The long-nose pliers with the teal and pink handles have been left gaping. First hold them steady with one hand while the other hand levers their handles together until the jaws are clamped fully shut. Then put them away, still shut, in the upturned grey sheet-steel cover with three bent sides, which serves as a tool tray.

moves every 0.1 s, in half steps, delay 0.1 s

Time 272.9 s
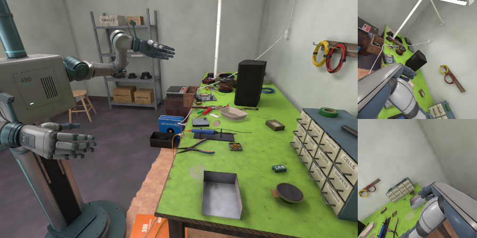C525 R431560361567531567571500429093t515490622i521603619m504605623r487605619l472601598e300536319 L487517483589517457461477411093t515510622i521397619m504395623r487394619l472398598e402551544

hold
Rt507504501i500503499m500501500
Rt534523501i501509496m500510498r500504498
Rt556553489i503523487m500522492r498514493l497504497
Rt550577469i505529479m500531486r497523486l494509493
Rt513585455i504525479m501533477r496528479l491515487
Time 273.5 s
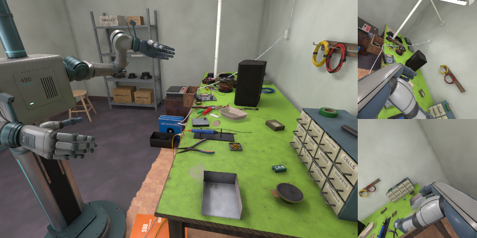C525 R431560361567531567571501429087t551513623i522615614m504616620r487611617l471603598e300536319 L487517483589517457461477411093t515510622i521397619m504395623r487394619l472398598e402551544

Rt485562463l492514485
Rt478532482i501503497m500508492r498510490l496505494
Rt488510496i500496504r499505494l498502497
Rt496502500i499484512m500490509r500499501l499500501
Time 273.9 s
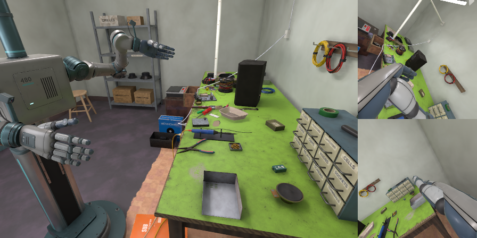C525 R431560361567531567571501429029t563599577i526639594m505648599r483639596l462618584e300536319 L487517483589517457461477411093t515510622i521397619m504395623r487394619l472398598e402551544

Rt502498502i498467515m500472516r501484512l501493506
Rt504495503i498459510m500457515r503463518l503478513
Rt503497502i498471504m500461508r503458513l505466512
Rr502466503l504471506
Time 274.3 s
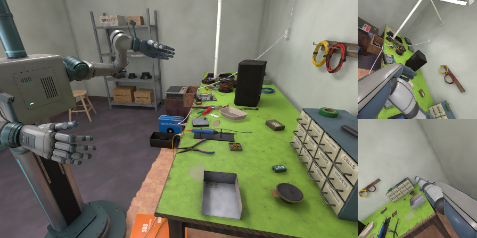C525 R431560361567531567571501429000t561599578i525605611m504619616r484622608l462609591e300536319 L487517483589517457461477411093t515510622i521397619m504395623r487394619l472398598e402551544

Rt503498500i499493498m500488499l503483501
Rt502498501r500492498
Rm500496499l501495498
Lm500501500
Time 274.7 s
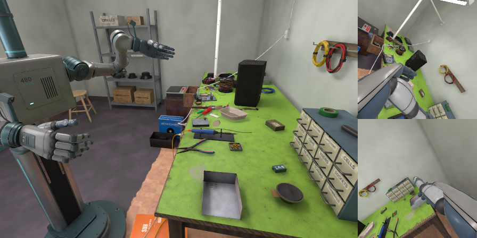C525 R431560361567531567571501429000t564596579i523589610m504594617r486588611l467580598e300536319 L487517483589517457461477411093t515510622i521397619m504395623r487394619l472398598e402551544

Rl500498499 Li498500500m500515501r500508502l500502501
Li496500500m500539494r500536501l501519507
Li495500500m501557477r501558485l504543503
Lm502549466r503559464l508559481
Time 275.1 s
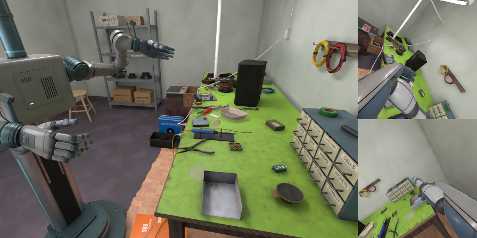C525 R431560361567531567571500429000t565596580i523588609m504593616r486587610l467576596e300536319 L487517483589517457461477411090t515510622i519397619m504414623r487408622l472404601e402551544

Lm502527472r504536463l509546467
Lr502514474l506524471
Lm501503494r501502490l502506489
Lr501501495l501501498
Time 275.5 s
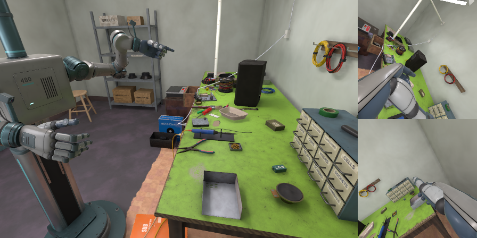C525 R431560361567531567571500429000t565596580i523588609m504592616r486587610l467577596e300536319 L487517483589517457461477411065t515510622i516397619m506462589r491467584l480466576e402551544

R500504500 L500504500l501501498
R500512500e500512500 L500512500r500501497e500512500
R500524500e500526500 L500524500l501500498e500524500
R500534500e500536500 L500534500e500534500
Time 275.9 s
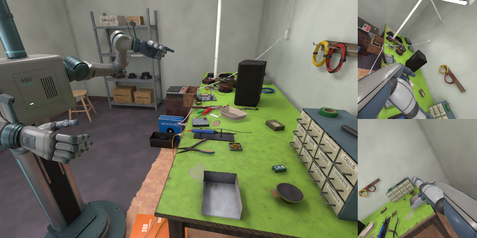C525 R431561361567531567571500429000t565596580i523588609m504592616r486587610l467577596e300537319 L487518483589517457461477411065t515510622i516397619m507464587r492468579l481468572e402552544

R500546500e502538499 L500544500e498544501
R500550500e504536499 L500550500e496548499
R500542500e502536499 L500544500e498542501
R500538500e502538499 L500538500e500538500
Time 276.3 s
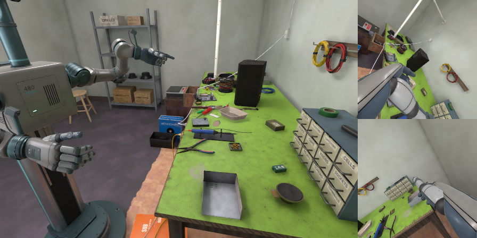C525 R431570361567531567571500429000t565596580i523588609m504592616r486587610l467577596e300545319 L487527483589517457461477411065t515510622i516397619m507464587r491468578l481468571e401561544

R501538502e502538499 L500538500e500538500
R500542500e502538499 L500542500e500540500
R500540500e500542500 L500540500e500540500
R502538499e500542500 L500538500e502540499
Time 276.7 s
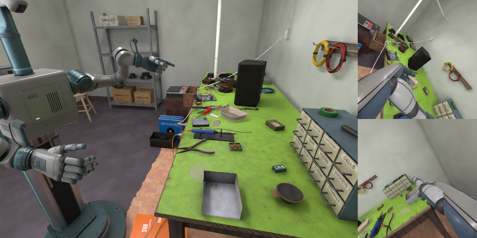C525 R431579361567531567571501429000t565596580i523588609m504592616r486587610l467577596e300553319 L487536483589517457461477411065t515510622i516397619m507464587r491468578l481468571e401570545

R500542500e502542499 L500540500e502540499
R500542500e500542500 L500542500e500542500
R500542500e500542500 L500544500e500542500
R500544500e500542500 L500544500e500544500
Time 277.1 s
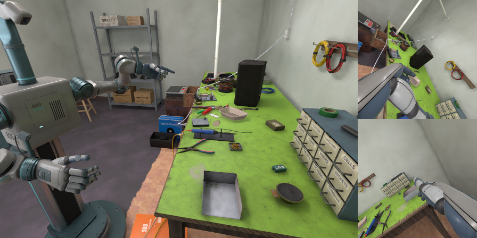C525 R431588361567531567571500429000t565596580i523588609m504592616r486587610l467577596e300563319 L487545483589517457461477411065t515510622i516397619m507464587r491468578l481468571e401579544

R500544500e500544500 L500544500e500544500
R500542500e500544500 L500540500e502542499
R500542500e500544500 L500542500e500542500
R501540502e500544500 L500540500e502540499
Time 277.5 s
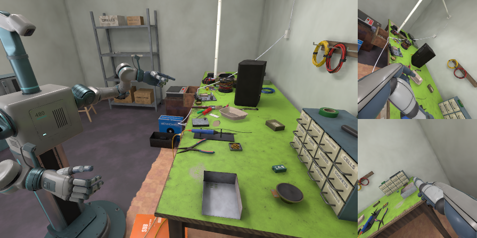C525 R431597360567531567571500429000t565596580i523588609m504592616r486587610l467577596e300572319 L487555483589517457461477411065t515510622i516397619m507464587r491468578l481468571e401588544

R500530500e498544501 L500530500e504534501
R500518500e498530501 L500518500e504522501
R500506500 L500506500
hold
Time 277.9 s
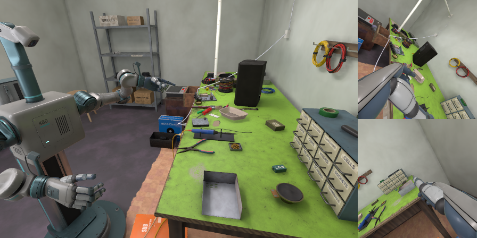C525 R431604361567531567571501429000t565596580i523588609m504592616r486587610l467577596e300581319 L487561483589517457461477411065t515510622i516397619m507464587r491468578l481468571e402596544

hold
hold
hold
R519498500492498501500 L504504494494496502500t500491500i499507502
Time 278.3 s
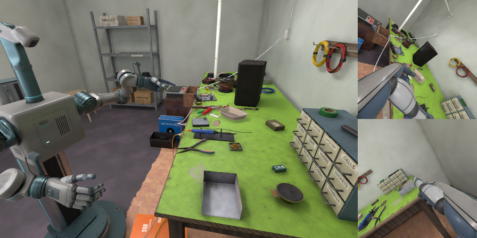C525 R431604361567531567571500429000t565596580i523588609m504592616r486587610l467577596e300581319 L487561483589517457461477411065t515510622i516397619m507464587r491468578l481468571e402596544

R540496501483494499500 L508510487487490506500t500488500i499511503e513452502
R561496505477492499500 L514514480482484510500t500489500i500510503e524430496
R575494509472490499500 L514518474477482512500t500491496i500509498e532424489
R581490508468488498500 L516516473475480513500t500489488i500511488
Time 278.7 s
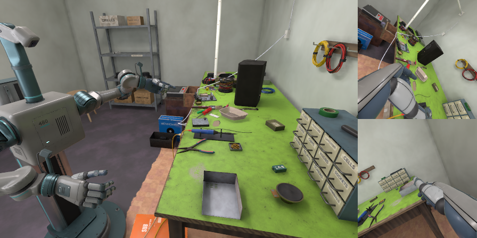C525 R441603361564540566574491433000t565596580i523588609m504592616r486587610l467577596e311569317 L489563480591517463470466411047t515498622i515408622m507464587r491468578l481468571e405587544

R583490508468488498500 L516518473475480513500t500490487i501512483
R580492507468490500500 L514516474475480513500t501489489i501510487
R580494507468490498500 L516516473475480515500t502488492i502510494
R583494508466490499500 L516516473475480515500t501490496
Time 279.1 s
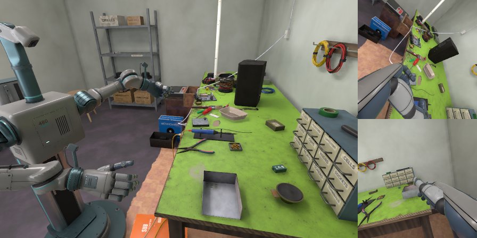C525 R458602363558555560580476445000t565596580i523588609m504592616r486587610l467577596e331557319 L493567475594520474488447416025t516483608i516422606m507464587r491468578l481468571e412572540

R582498506468490498500 L516516473475480513500t500492498i501508498m500501498r500501498l501500498
R580500507468490498500 L517516475475482513500t500497499i500504500m499500500r500501500l501500500
R582506506466490499500 L518516473473482513500t501493497i501508497m500500499r500501498l501500499
R582508506465490497500 L518516473473480513500t501500500i500500501m500499501r500500501l501500501
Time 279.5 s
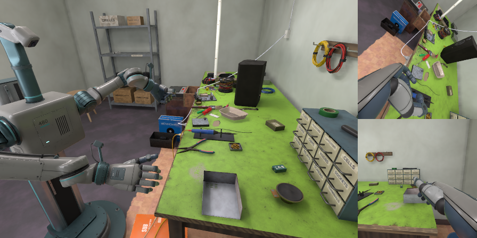C525 R476602365554568550584464459000t565596580i523588609m504592616r486587610l467577596e350551327 L496571469595525484506431428012t517474604i517431605m506464586r491469578l482468570e418561532

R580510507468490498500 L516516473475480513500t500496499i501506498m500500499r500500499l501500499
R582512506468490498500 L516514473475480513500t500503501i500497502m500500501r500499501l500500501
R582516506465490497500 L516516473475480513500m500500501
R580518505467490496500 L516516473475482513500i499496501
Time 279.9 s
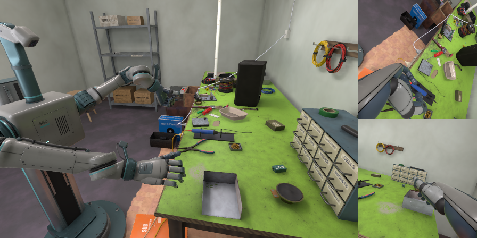C525 R494605366550578537586455477000t565596580i523588609m504592616r486587610l467577596e367550337 L500574464594532493523420445009t517472604i518433605m506464586r492469578l482468570e423556525

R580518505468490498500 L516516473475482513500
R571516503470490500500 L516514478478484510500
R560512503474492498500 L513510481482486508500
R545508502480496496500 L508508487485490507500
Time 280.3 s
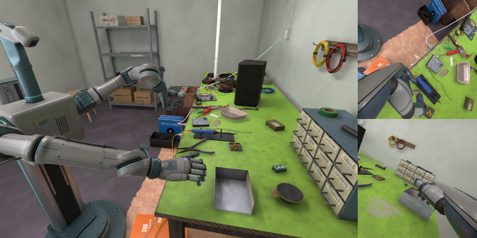C525 R510610368548585523587452495000t565596580i523588609m504592616r486587610l467577596e381558349 L504578458592539500537414464012t518474604i517431605m506464587r492468578l481468571e427555518

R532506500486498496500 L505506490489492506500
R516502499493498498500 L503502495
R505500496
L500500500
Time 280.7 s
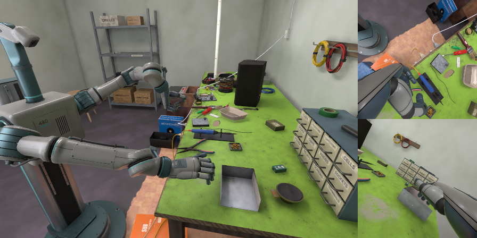C525 R516611368549586517587451501000t565596580i523588609m504592616r486587610l467577596e387564355 L505579457590543502541414471012t518474604i517431605m506464587r492468578l481468571e429555515

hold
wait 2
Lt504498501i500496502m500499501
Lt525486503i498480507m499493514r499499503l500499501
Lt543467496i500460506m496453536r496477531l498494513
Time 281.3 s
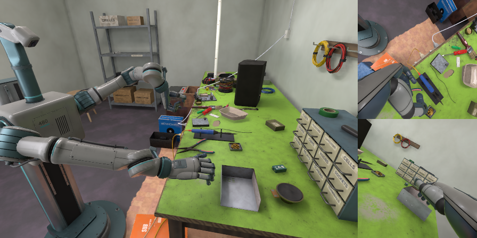C525 R515611368549586517587450501000t565596580i523588609m504592616r486587610l467577596e387564355 L505579457591542502541414471012t518474604i517430606m506464587r492468578l481468571e429555515

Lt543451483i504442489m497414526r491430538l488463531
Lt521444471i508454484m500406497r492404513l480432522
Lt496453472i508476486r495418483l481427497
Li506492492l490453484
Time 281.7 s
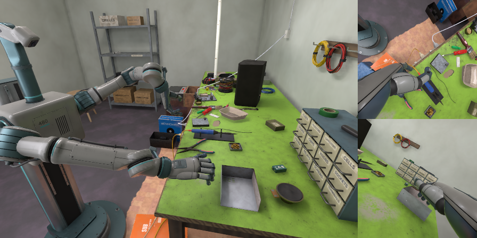C525 R515611368549586517587450501000t565596580i523588609m504592616r486587610l467577596e387564355 L505579457591542502541414471034t570425591i520370602m503382620r483402618l470431602e429555515

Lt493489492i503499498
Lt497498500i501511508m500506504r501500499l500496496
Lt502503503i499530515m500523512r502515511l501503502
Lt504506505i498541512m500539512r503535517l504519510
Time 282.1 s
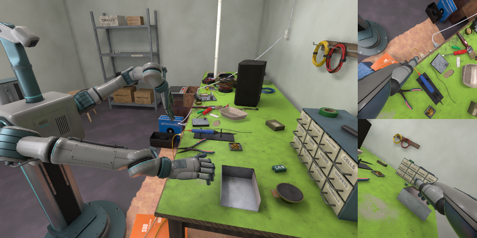C525 R515611368549586517587450501000t565596580i523588609m504592616r486587610l467577596e387564355 L505579457591542502541414471020t560398574i526366598m505359606r482361596l460385587e429555515

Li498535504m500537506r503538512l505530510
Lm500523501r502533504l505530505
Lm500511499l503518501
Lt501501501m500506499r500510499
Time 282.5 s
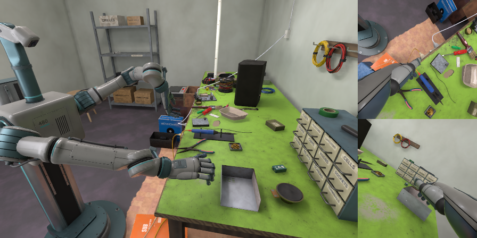C525 R515611368549586517587450501000t565596580i523588609m504592616r486587610l467577596e387564355 L505579457591542502541414471000t564403579i524410610m505402617r486403612l466414597e429555515

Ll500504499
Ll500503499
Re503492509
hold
